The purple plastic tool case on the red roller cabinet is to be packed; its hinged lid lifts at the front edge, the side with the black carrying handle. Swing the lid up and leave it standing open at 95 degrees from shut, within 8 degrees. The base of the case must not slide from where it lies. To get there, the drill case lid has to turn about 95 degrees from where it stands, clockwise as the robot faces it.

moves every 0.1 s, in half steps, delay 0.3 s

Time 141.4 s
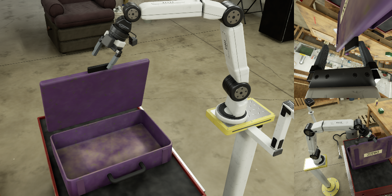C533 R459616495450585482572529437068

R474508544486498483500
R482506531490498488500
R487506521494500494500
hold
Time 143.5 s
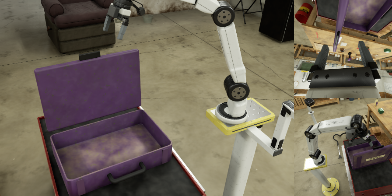C533 R472600512466593484571514431068

hold
hold
hold
hold
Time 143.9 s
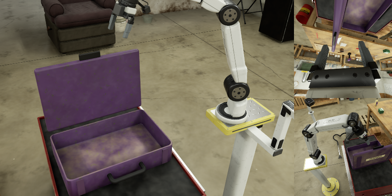C533 R474599512466593484571514431068

hold
hold
hold
hold
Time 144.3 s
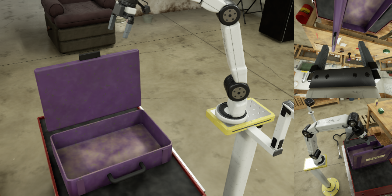C533 R474599512466593484571514431068

hold
hold
hold
hold
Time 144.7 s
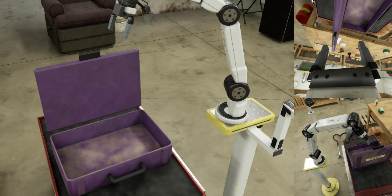C533 R474599512466593484571514431068

done
